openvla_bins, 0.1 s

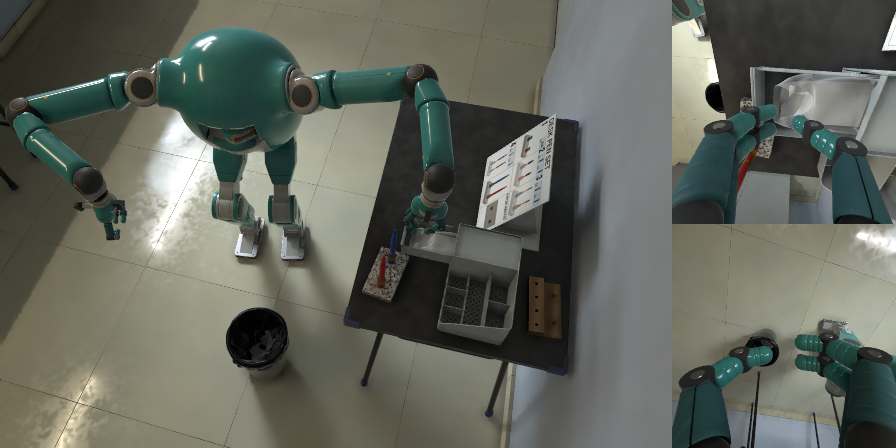R -635 11 1668, 2 52 85, -5 -85 52, 21, tips 0 -20 129, 12 19 130, -12 18 130. L 229 13 1525, -5 50 86, 96 25 -9, 16, tips 0 18 145, 12 -15 147, -12 -16 146. Base. Camera 2178, -2 -52 -85

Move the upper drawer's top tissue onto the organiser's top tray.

128 128 128 128 128 128 43 128 128 128 128 128 128 128 128 128 130 128 127 128 129 127 37 128 128 128 128 128 128 128 128 128 128 128 128
